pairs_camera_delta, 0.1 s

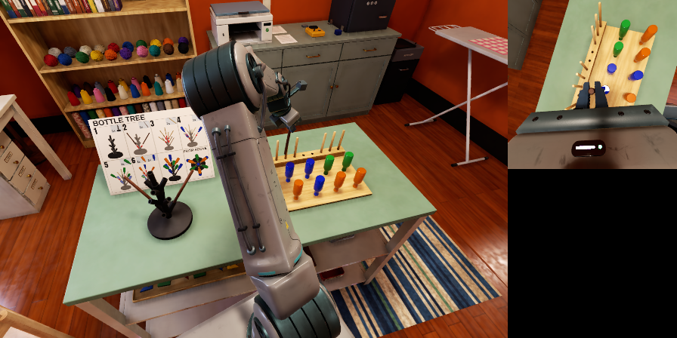R 130 -146 876, 37 35 86, 58 64 -51, 9. Base. Head -28 46. Camera 789, 0 -70 -71

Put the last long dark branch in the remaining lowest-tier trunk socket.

position x=-41 y=+27 z=-27 rotation rx=+3.1 ry=+2.0 rz=+5.8 grip=-9 | base forward=+0 left=+0 turn_left=+0.0
